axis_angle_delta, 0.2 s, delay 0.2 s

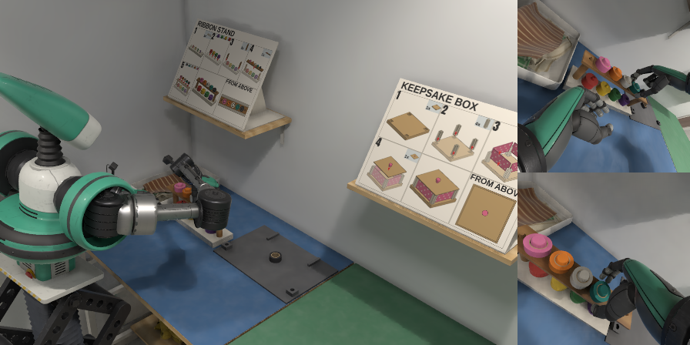R 573 -36 123, 1 3 -100, 100 -7 0, 53, tips 15 13 124, 24 81 126, 6 80 125, -10 40 64, -22 39 59. L 460 106 90, -6 -97 -24, -96 -1 26, 22, tips 15 -28 124, 21 -66 126, 4 -66 125, -13 -66 122, -27 -68 109. Base. Camera -641 -1279 1165, 68 56 -47, 64 -77 1

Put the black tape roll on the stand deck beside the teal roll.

right position: 0.1 -0.2 2.1; gripper: 5.6; thumb: 0.0 -0.1 0.0; index: -0.1 0.2 0.0; middle: 0.0 0.2 0.0; ring: 0.0 0.0 0.2; little: 0.0 0.0 0.0
left position: 0.0 0.0 0.0; gripper: 2.2; index: 0.0 0.0 -0.1; middle: 0.0 -0.1 0.0; little: 0.0 0.0 0.0
base: 0.0 0.0 0.0
